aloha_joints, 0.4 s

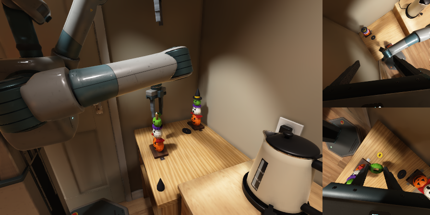R joints 99 0 -104 90 -81 76 -28, 549 117 192, 0 0 -100, 90 43 0, 56. L joints 152 -16 147 48 33 109 140, 612 182 713, 6 -4 -100, -48 -88 0, 128. Torso joints 712. Base. Camera 253 -659 577, 36 85 -38, 92 -40 -3
[2.648, -0.281, 2.558, 0.836, 0.575, 1.897, 2.435, 1.00, 1.730, 0.005, -1.814, 1.565, -1.413, 1.330, -0.490, 0.44, 0.712, 0.000, 0.000, 0.000]

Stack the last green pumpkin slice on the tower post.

[2.649, -0.282, 2.558, 0.841, 0.575, 1.894, 2.434, 1.00, 1.817, 0.119, -1.704, 1.689, -1.348, 1.444, -1.185, 0.38, 0.713, 0.000, 0.000, 0.000]
